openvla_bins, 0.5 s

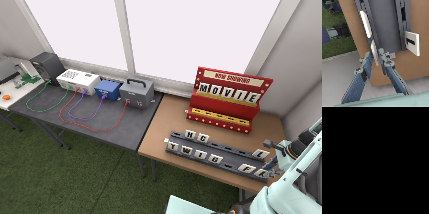R 475 285 638, 0 68 74, 32 -70 64, 20. Base. Camera 751, 0 -68 -74

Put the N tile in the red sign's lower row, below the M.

128 129 128 128 128 128 0 128 128 128
